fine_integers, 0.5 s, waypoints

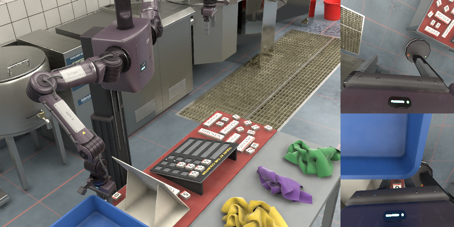R 156 -537 30, 1 7 -100, -98 22 1, 33. L 311 458 404, 0 0 -100, 0 -100 0, 110. Base. Camera 852 -1497 1145, -32 78 -53, 94 35 -6
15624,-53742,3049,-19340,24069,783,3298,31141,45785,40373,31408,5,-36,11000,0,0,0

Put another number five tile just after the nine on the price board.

14238,-49990,6049,-21447,21757,-1066,2399,31065,45813,40360,31400,5,-13,11000,-3,-20,-3
